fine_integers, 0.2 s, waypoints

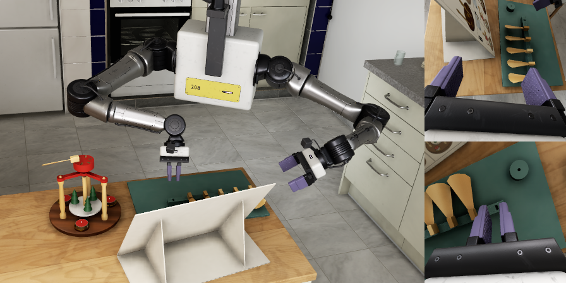R 459 -49 111, 52 15 -84, 28 -96 1, 16. L 485 322 212, 27 -79 -55, -93 -35 5, 94. Base. Camera 1898 264 1101, -86 -12 -50, -18 98 9
45944,-4878,11102,-29156,-4190,-8567,1604,48544,32234,21184,19478,-13134,10152,9400,0,0,0

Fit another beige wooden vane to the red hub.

43951,-1407,8917,-28409,-6307,-8208,1604,48525,32256,21206,19476,-13132,10155,9400,13,10,1
